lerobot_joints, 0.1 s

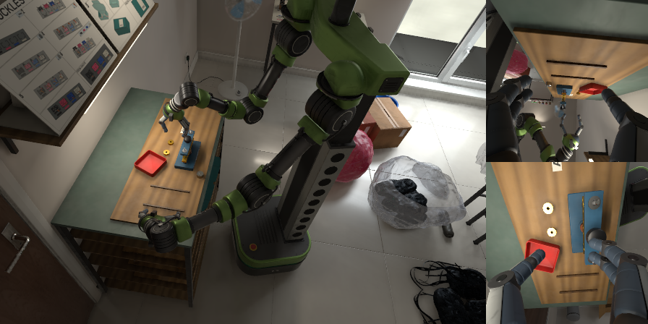R joints -17 17 109 -21 -91 -153, 579 -111 1057, 0 0 -100, -96 30 0, 66, tips 0 -42 146, 12 41 147, -12 41 147. L joints 23 35 60 -123 85 -24, 645 282 1004, -22 -68 -70, 95 -30 0, 107, tips 0 63 145, 12 -61 146, -12 -61 147. Torso joints 714. Base. Camera 558 919 2082, -19 -62 -76, -98 17 11
{"right_j1.pos": -17.0, "right_j2.pos": 17.4, "right_j3.pos": 108.9, "right_j4.pos": -21.4, "right_j5.pos": -91.2, "right_j6.pos": -153.1, "right_grip.pos": 53, "right_thumb_x.pos": 0.0, "right_thumb_y.pos": -42.5, "right_thumb_z.pos": 145.7, "right_index_x.pos": 11.5, "right_index_y.pos": 40.9, "right_index_z.pos": 146.9, "right_middle_x.pos": -11.5, "right_middle_y.pos": 41.0, "right_middle_z.pos": 147.1, "left_j1.pos": 23.4, "left_j2.pos": 35.1, "left_j3.pos": 59.7, "left_j4.pos": -122.9, "left_j5.pos": 85.3, "left_j6.pos": -23.5, "left_grip.pos": 85, "left_thumb_x.pos": 0.0, "left_thumb_y.pos": 62.9, "left_thumb_z.pos": 145.0, "left_index_x.pos": 11.5, "left_index_y.pos": -61.3, "left_index_z.pos": 146.4, "left_middle_x.pos": -11.5, "left_middle_y.pos": -60.9, "left_middle_z.pos": 146.6, "t1.pos": 713.8, "forward.pos": 0.0, "left.pos": 0.0, "turn_left.pos": 0.0}

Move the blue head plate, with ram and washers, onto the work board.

{"right_j1.pos": -19.8, "right_j2.pos": 12.8, "right_j3.pos": 115.7, "right_j4.pos": -22.9, "right_j5.pos": -94.4, "right_j6.pos": -152.0, "right_grip.pos": 53, "right_thumb_x.pos": 0.0, "right_thumb_y.pos": -42.8, "right_thumb_z.pos": 145.7, "right_index_x.pos": 11.5, "right_index_y.pos": 41.2, "right_index_z.pos": 146.9, "right_middle_x.pos": -11.5, "right_middle_y.pos": 41.3, "right_middle_z.pos": 147.1, "left_j1.pos": 23.4, "left_j2.pos": 35.1, "left_j3.pos": 59.8, "left_j4.pos": -122.9, "left_j5.pos": 85.3, "left_j6.pos": -23.5, "left_grip.pos": 85, "left_thumb_x.pos": 0.0, "left_thumb_y.pos": 63.6, "left_thumb_z.pos": 144.8, "left_index_x.pos": 11.5, "left_index_y.pos": -61.0, "left_index_z.pos": 146.4, "left_middle_x.pos": -11.5, "left_middle_y.pos": -60.8, "left_middle_z.pos": 146.7, "t1.pos": 713.8, "forward.pos": -0.1, "left.pos": -0.1, "turn_left.pos": 0.0}
